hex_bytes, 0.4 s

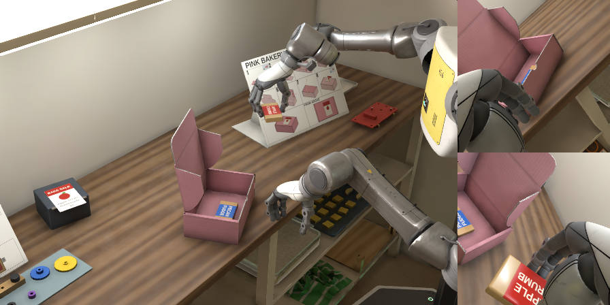R 142 834 1631, 8 100 1, -99 8 -14, 48, tips 13 17 134, 25 82 135, 7 82 135, -11 81 132. L 175 932 1218, 0 100 0, 65 0 -76, 64, tips 12 -11 133, 25 -91 135, 6 -91 136, -11 -91 131. Base. Camera 1063, 1 52 86, 100 -2 0

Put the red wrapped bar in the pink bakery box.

C98A52A1D80B80880BAD37F37FF8018008008008008008008008008007FD80580180080080062E800800800800800800800800800800800800800800800
